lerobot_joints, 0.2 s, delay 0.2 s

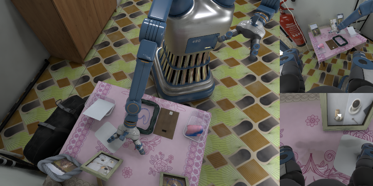R joints 24 80 -26 49 82 4 22, 651 -524 27, 58 -33 -75, -57 -82 -8, 115, tips 0 -84 107, 15 84 109, -14 84 109. L joints -16 25 -15 142 -57 -45 96, 420 8 328, 52 -73 -44, -81 -59 2, 115, tips 0 72 116, 15 -71 117, -15 -71 117. Torso joints 7. Camera 872 -447 909, -49 4 -87, 18 98 -6
{"right_j1.pos": 24.5, "right_j2.pos": 80.3, "right_j3.pos": -25.7, "right_j4.pos": 48.7, "right_j5.pos": 82.0, "right_j6.pos": 3.7, "right_j7.pos": 22.3, "right_grip.pos": 100, "right_thumb_x.pos": 0.0, "right_thumb_y.pos": -84.4, "right_thumb_z.pos": 107.0, "right_index_x.pos": 15.5, "right_index_y.pos": 83.6, "right_index_z.pos": 109.2, "right_middle_x.pos": -14.0, "right_middle_y.pos": 83.5, "right_middle_z.pos": 109.1, "left_j1.pos": -15.8, "left_j2.pos": 24.8, "left_j3.pos": -15.3, "left_j4.pos": 142.2, "left_j5.pos": -57.3, "left_j6.pos": -44.5, "left_j7.pos": 96.1, "left_grip.pos": 100, "left_thumb_x.pos": 0.0, "left_thumb_y.pos": 72.0, "left_thumb_z.pos": 115.6, "left_index_x.pos": 15.2, "left_index_y.pos": -70.7, "left_index_z.pos": 117.3, "left_middle_x.pos": -15.2, "left_middle_y.pos": -70.7, "left_middle_z.pos": 117.3, "t1.pos": 7.2}

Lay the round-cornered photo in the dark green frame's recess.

{"right_j1.pos": 14.1, "right_j2.pos": 91.2, "right_j3.pos": -56.5, "right_j4.pos": 43.1, "right_j5.pos": 75.3, "right_j6.pos": 11.2, "right_j7.pos": 67.8, "right_grip.pos": 100, "right_thumb_x.pos": 0.0, "right_thumb_y.pos": -84.9, "right_thumb_z.pos": 107.4, "right_index_x.pos": 15.5, "right_index_y.pos": 83.6, "right_index_z.pos": 108.6, "right_middle_x.pos": -19.0, "right_middle_y.pos": 75.5, "right_middle_z.pos": 113.1, "left_j1.pos": -15.8, "left_j2.pos": 24.9, "left_j3.pos": -15.3, "left_j4.pos": 142.1, "left_j5.pos": -57.3, "left_j6.pos": -44.5, "left_j7.pos": 96.1, "left_grip.pos": 100, "left_thumb_x.pos": 0.0, "left_thumb_y.pos": 72.0, "left_thumb_z.pos": 115.6, "left_index_x.pos": 15.2, "left_index_y.pos": -70.7, "left_index_z.pos": 117.3, "left_middle_x.pos": -15.2, "left_middle_y.pos": -70.7, "left_middle_z.pos": 117.3, "t1.pos": 7.3}
